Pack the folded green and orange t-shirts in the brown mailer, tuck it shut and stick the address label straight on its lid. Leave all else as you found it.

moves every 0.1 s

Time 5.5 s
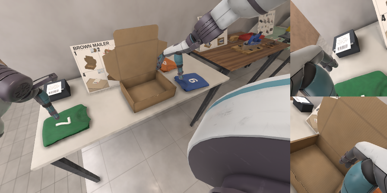C546 R533581380500600500426500567119t521486652i530630654m506630655e601441307 L388599332500600500575500434119t522514652i530370654m506370654e369580213 E451546

hold
L502501501499505500500t500497501i500503501m500504500
L506502503498512499500t500493501i500507501m500507500
L511504506496520498500t500490501i500510501m500510500
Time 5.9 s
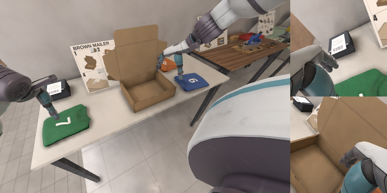C546 R533581380500600500426500567119t521486652i530630654m506630655e601441307 L390599333501600497566497425113t522508653i530376655m506375654e368580212 E451546

L515506508494528497500t500489500i500510500m500511500
L517507510493533497500t500490500i500510500m500511500
L519507510493535497500t499490500i500510500m500511500e499491508
L519506510493535497500t500489500i500511500m500511500
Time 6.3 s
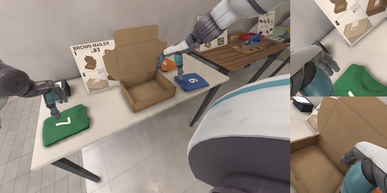C546 R533581380500600500426500567119t521486652i530630654m506630655e601441307 L398602336500599486523486404086t521496653i530389655m506389654e368577215 E451546

L519506509493535498500t500489500i500511500m500511500
L519507509493535499500t500488500i500511500m500511500
L520507510493534500500t500489500i500510500m500511500
L520507510492534501500t500490500i500511500m500511500
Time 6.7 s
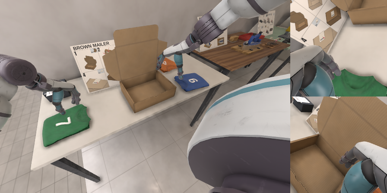C546 R533581380500600500426500567119t521486652i530630654m506630655e601441307 L405605339492597478479477405062t521483653i530401655m506401654e370574223 E451546

L521508509492535502500t500491500i500505500m500505500
L520507509493534503500t500498500i500505500m500505500
L520507508493534504500t500498500
L518506506494530503500i500503500m500501500e511489528
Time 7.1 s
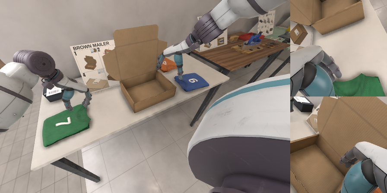C546 R533581380500600500426500567119t521486652i530630654m506630655e601441307 L413608343475594476437465431048t521477653i530409655m506409654e375571237 E451546

L514504505495523502500t500491499i500507499m500503499
L508502503497514501500t500498500i500500499m500501500
Li500499500
L500500500
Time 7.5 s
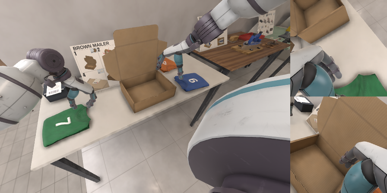C546 R533581380500600500426500567119t521486652i530630654m506630655e601441307 L417609344468592479423461449043t521473653i530410654m506410654e378569243 E451546

Lm500499500
hold
L501509498500502500500
L503522494500505500500
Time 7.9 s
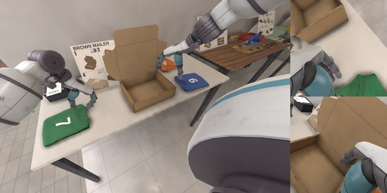C546 R533581380500600500426500567119t521486652i530630654m506630655e601441307 L417612344467592479422461451044t521474653i530410655m506409654e378569242 E451546

L502528493500505500500
L500525496
L499518498
L499514499
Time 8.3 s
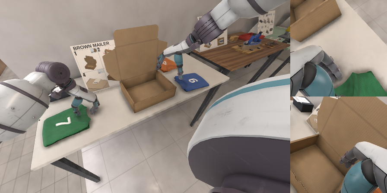C546 R533581380500600500426500567119t521486652i530630654m506630655e601441307 L417621342467592480421461453044t521474653i530410655m506409654e379575240 E451546

L500508500
L499505500i500498500
hold
Li500495501
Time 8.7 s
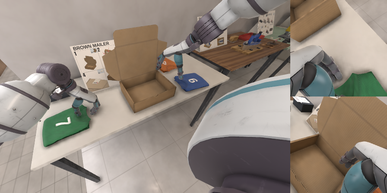C546 R533581380500600500426500567119t521486652i530630654m506630655e601441308 L417622342467592481420462453043t521474653i530413654m506410654e379576240 E451546

Li500495501
L497504498499500502500i500494501
L494503497m500500501
L492504496498500503500i500494501
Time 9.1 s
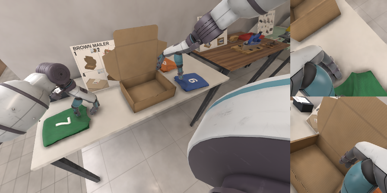C546 R533581380500600500426500567119t521486652i530630654m506630655e601441308 L416622342466592480421461453045t521474653i530409654m506409655e378576240 E451546

L491504495498500503500
L493504496496500507500i500497501
L496504498492499513500m500500499
L499503500489500517500e509479527
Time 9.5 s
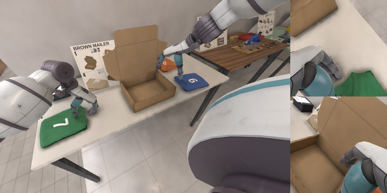C546 R533581380500600500426500567119t521486652i530630654m506630655e601441308 L415621341456586474426449456045t521474653i530409654m506409655e379573243 E451546

L500503501489500519500
L500503501489500519500i501497502
L499504500489500519500m500499501e515479529
L498503499489500517500e513471527
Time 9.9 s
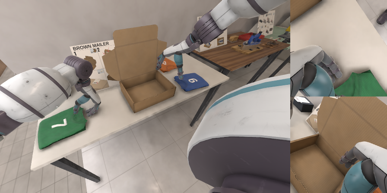C546 R533581380500600500426500567119t521486652i530630654m506630655e601441308 L415619341436568463442426466043t521474653i530408656m506414653e384564255 E451546

L497501499491499514500m500496502e511473522
L496498499492499512500i500499499m500494502e510476518
L497495499492500512500i499502499m499493502e512473520
L496492498494500509500m499493502e508475514
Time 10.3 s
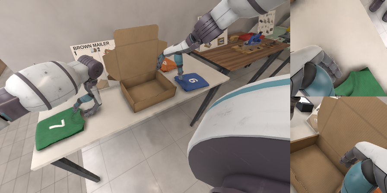C546 R533581380500600500426500567119t521486652i530630654m506630655e601441307 L414617340427554458454416473045t521474653i530407655m506411654e389552263 E451546

L495488497496499506500e503477507
L494485496i500502499m500500499e500474504
L494484496498500502500m501503499e499476501
L493484496e497483498
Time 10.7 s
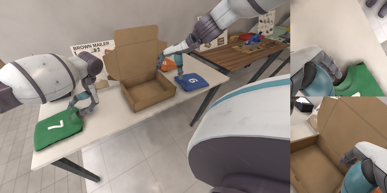C546 R533581380500600500426500567119t521486652i530630654m506630655e601441307 L411610339424547455459412476045t521474653i530410654m506408655e390542264 E451546

L492487495
L491487494i500499500
L490487494
L490489494
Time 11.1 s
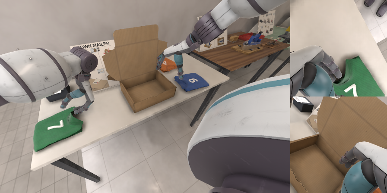C546 R533581380500600500426500567119t521486652i530630654m506630655e601441307 L407604336424547455459412476045t521474653i530410654m506409655e387538261 E451546

L489492494
L489493493
L488494493
L489500494503500496500
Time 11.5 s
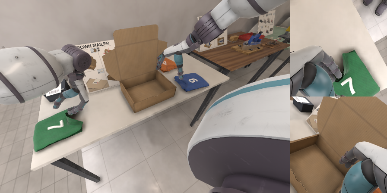C546 R533581380500600500426500567119t521486652i530630654m506630655e601441307 L403602334424548456459412476045t521474653i530409654m506409655e383536258 E451546

L492510495507500489500i500499500m500501500
L492517495509500485500t500496500i500503500m500504500
L492519495510500483500t500493500i500506500m500508500e479519467
L492519495511500483500t500490500i500510500m500510500e480520466
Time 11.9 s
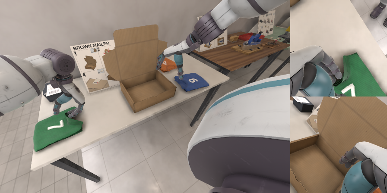C546 R533581380500600500426500567119t521486652i530630654m506630655e602441307 L400609332437569463441428465036t521470653i530413654m506415655e375542246 E451546

L492519496511500483500t500490500i500511500m500505500e482523465
L495515496508500487500t500496500i500504500m500505500
L497507498t500497500i500504500m500504500
Lt500496498m500502499
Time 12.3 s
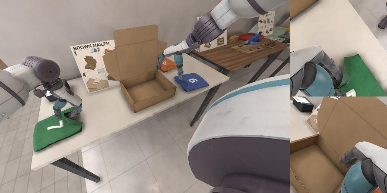C546 R533581380500600500426500567119t521486652i530630654m506630655e602441308 L399614331448580470431440459024t521464654i530420654m506421655e370549236 E451546

Lt501487496i500507498m500503498
Lt502480493i500512496m500505497
Lt502481494i500513495m500506497
Li500514496m500507498
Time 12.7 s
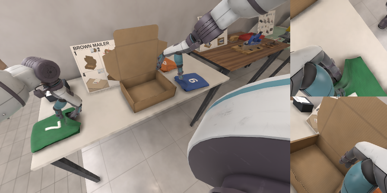C546 R533581380500600500426500567119t521486652i530630654m506630655e601441307 L399615331448580470431440459016t522458651i530422654m506422654e370550236 E451546

hold
Lm500507498
Li499514495m500508497
Lt502483495
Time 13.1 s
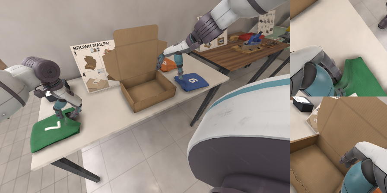C546 R533581380500600500426500567119t521486652i530630654m506630655e601441307 L399615331448580470431440459015t522458651i530423654m506423654e370549236 E451546

L499494499501500498500
L498483499502500495500
L495469497504500492500
L493457495506500490500
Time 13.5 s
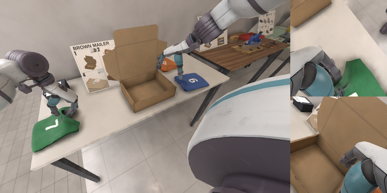C546 R533581380500600500426500567119t521486652i530630654m506630655e601441307 L398605330455585474426448457015t521458652i530423654m506423654e368548233 E451546

L491449494507500489500e489486478
L490447494507500489500e490484479
L489446493506500489500e492485482
L487446492505500490500e493486483
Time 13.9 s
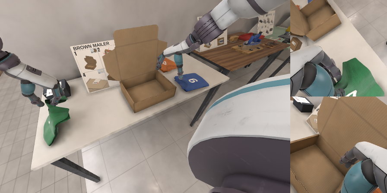C546 R533581380500600500426500567119t521486652i530630654m506630655e602441308 L394583328470594483419465453015t521458652i530423654m506423654e363543224 E451546

L484446489504498492500e493484482
L480448483503496494500e493484480
L474449476502494496500e492480474
L469452470501492498500e492478470
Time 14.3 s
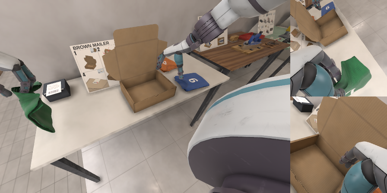C546 R533581380500600500426500567119t521486652i530630654m506630655e601440307 L386563322478597486419474447015t521458652i530423654m506423654e360535214 E451546

L466454467500491500500e494479471
Re501499501 L465453466499491500500e495478471
L470460471499492500500e497480476
Re498500498 L478471477499494500500
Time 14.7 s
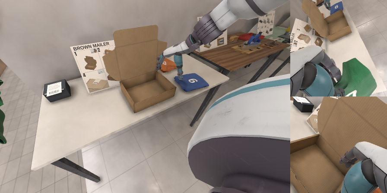C546 R533582380500600500426500567119t521486652i530630654m506630655e602441308 L372545308481597484426475437015t521458652i530423654m506423654e357527202 E451546

L486480487
L494494495499498500500
L499497500
hold
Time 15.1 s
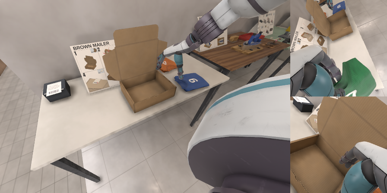C546 R533581380500600500426500567119t521486652i530630654m506630655e601441307 L368539305481597483429475435015t521458652i530423654m506423654e357524199 E451546

Lt502484496i500515495m501508497
hold
hold
Lt502482495i499515495m500509497 B499498499
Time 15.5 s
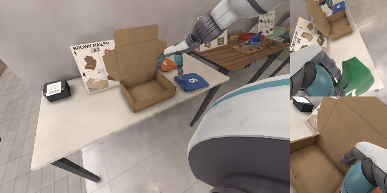C546 R533581380500600500426500567119t521486652i530630654m506630655e601441307 L369539305481597483429474435016t521459652i530423654m507423654e357524200 E451546

B498495498
B496491496
B495487494
B494483493
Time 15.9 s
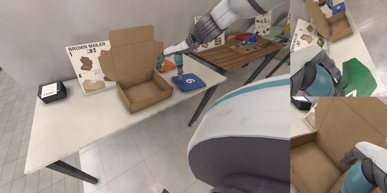C546 R533581380500600500426500567119t521486652i530630654m506630655e600441307 L369539305481597483429474435015t521459653i529423654m506423654e357525199 E451546

B492480492
B491477491
B490474489
B489472488
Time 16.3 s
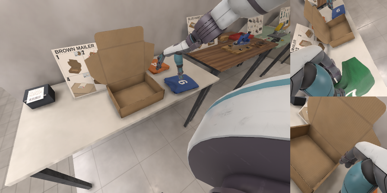C546 R533581380500600500426500567119t521486652i530630654m506630655e600441307 L369539305481597483429474435015t521459653i529423654m506423654e356524198 E451546

B487470487
B486467486
B486465485
B485464485
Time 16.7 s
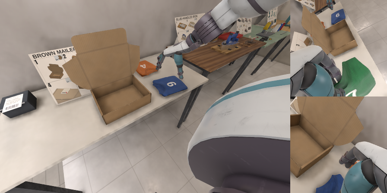C546 R533581380500600500426500567119t521486652i530630654m506630655e602441307 L369539305481597483429474435015t521459653i529423654m506423654e357525200 E451546

B485463484
B485462484
B484461483
B484461484
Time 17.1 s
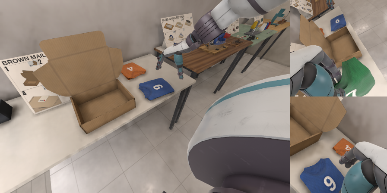C546 R533581380500600500426500567119t521486652i530630654m506630655e602441307 L369539305481597482429474435015t521459653i529423654m506423654e357524200 E451546

B484461484
B484462484
B485463484
B485464484
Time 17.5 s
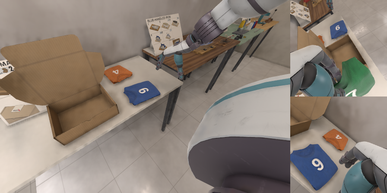C546 R533581380500600500426500567119t521486652i530630654m506630655e601441307 L368539305481597482429474435015t521459653i529423654m506423654e357524200 E451546

B486465485
B487467486
B488470487
B488472488
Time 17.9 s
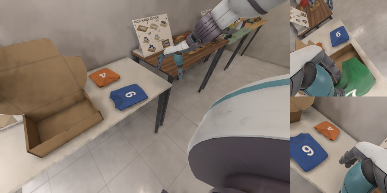C546 R533581380500600500426500567119t521486652i530630654m506630655e599441307 L368539305481597482429474435015t521459653i529423654m506423654e355524198 E451546

Li500516494m500509495 B489474489
B491477491
B493481492
B494484493
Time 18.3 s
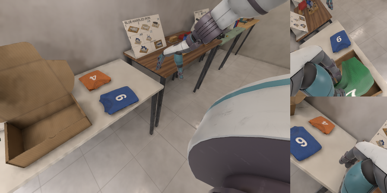C546 R533581380500600500426500567119t521486652i530630654m506630655e601441307 L368539305481597482429474435015t521459653i530424654m506424654e357524199 E451546

B495487494
B496491496
B498494498
hold
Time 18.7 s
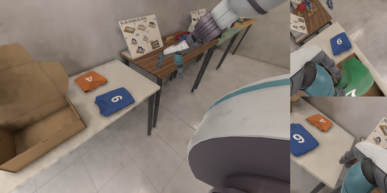C546 R533581380500600500426500567119t521486652i530630654m506630655e601441307 L368539305481597482429474435015t521459653i530424654m506424654e357524199 E451546

hold
hold
hold
hold
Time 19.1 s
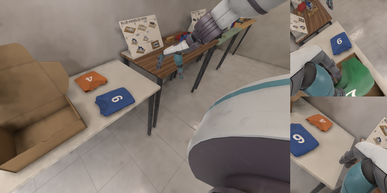C546 R533581380500600500426500567119t521486652i530630654m506630655e602441307 L369539305481597483429474435015t521459653i530424654m506424654e357524200 E451546

hold
hold
hold
hold
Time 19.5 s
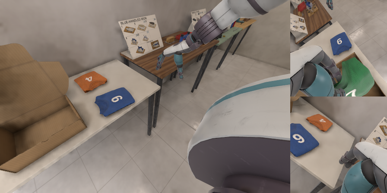C546 R533581380500600500426500567119t521486652i530630654m506630655e601441307 L369539305481597483429474435015t521459653i530424654m506424654e357524200 E451546

E509498
E530492
E562484
E595476
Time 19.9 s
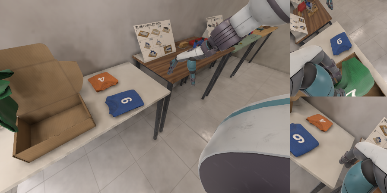C544 R555582372500600500437500578119t521486652i530630654m506630655e612441290 L381540323479597486420474446015t521459653i530424654m506424654e354525221 E460544

E623469
E640464
E646463
E640464
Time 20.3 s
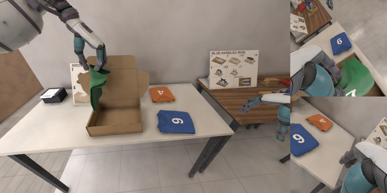C535 R624585314500600500491500600119t521486652i530630654m506630655e625444215 L451543370474597500403474500015t521459653i530424654m506424654e372528300 E493535

E621469
E592476
E557486
hold
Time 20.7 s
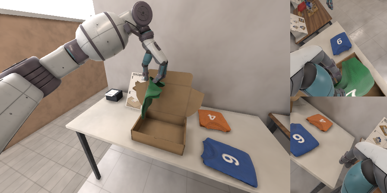C529 R646587259500600500529500596119t521486652i530630654m506630655e610446167 L508545376476597510410474536015t521459653i530424654m506424654e408530341 E515529

hold
hold
hold
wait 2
L499510500
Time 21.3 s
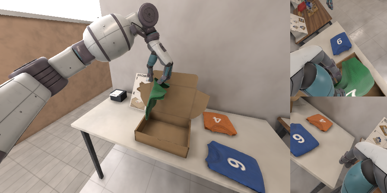C529 R647587256500600500531500595119t521486652i530630654m506630655e609446164 L511545376476597510411474538015t521459653i530424654m506424654e410530343 E517529

L498520500
L497524501
L498521501
L499513500
